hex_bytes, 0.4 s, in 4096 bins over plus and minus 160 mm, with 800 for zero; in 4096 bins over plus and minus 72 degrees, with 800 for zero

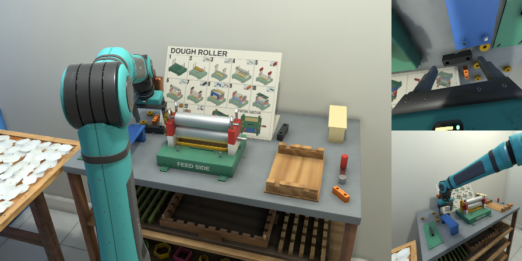R -194 678 1251, 6 97 25, -97 0 23, 96. Base. Camera 737, -3 50 86, 100 5 0

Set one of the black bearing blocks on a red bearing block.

8038059888008008001FB800800800
